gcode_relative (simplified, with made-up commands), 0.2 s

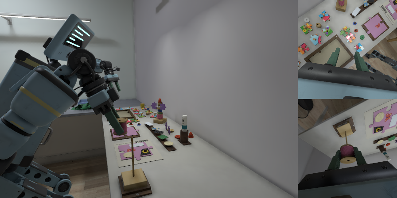R 269 -578 196, 41 -18 -89, 40 92 0, 40. L 526 146 226, 20 -41 -89, -90 -43 -1, 46. Base. Camera 105 -1025 359, 51 85 -17, 86 -52 -2

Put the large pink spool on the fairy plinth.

T1 G91 G1 X0.0 Y0.0 Z0.0 A0.0 B0.0 C0.0 S35.9
